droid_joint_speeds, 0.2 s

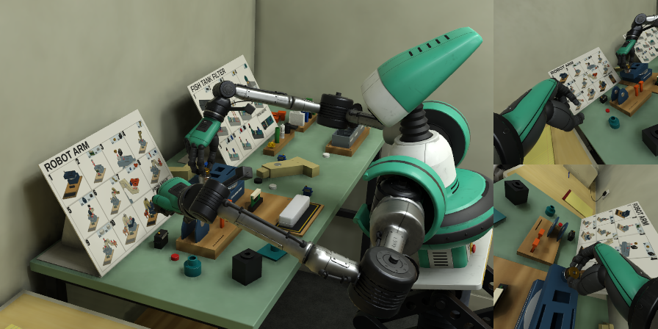R joints 103 18 -71 58 102 -76 -39, 644 -4 134, 0 -1 -100, 21 98 -1, 19, tips 16 31 124, 24 64 125, 6 65 124, -9 40 60, -21 39 55. L joints 111 103 -79 103 134 -56 -24, 491 409 236, 26 -46 -85, -86 30 -42, 9, tips 15 -30 124, 15 -64 125, 6 -43 74, -9 -40 66, -21 -39 60. Torso joints 146. Base. Camera -121 1502 910, 36 -84 -41, -92 -40 2

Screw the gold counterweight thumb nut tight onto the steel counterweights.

[0.17, 0.42, -0.42, 1.06, -1.03, 0.58, 2.65, 0.96, 0.002, -0.008, 0.003, 0.002, 0.005, 0.000, 0.001, 0.007, 0.007, 0.000, 0.003, -0.007, -0.001, 0.003, -0.006, 0.00, 0.00, 0.00, 0.00, 0.00, 0.00, 0.01, 0.90, 0.000, 0.000, 0.000, 0.000, 0.000, 0.000, 0.000, 0.000, 0.000, 0.000, 0.000, 0.000, 0.000, 0.000, 0.000, -0.001, 0.000, 0.000, 0.00]
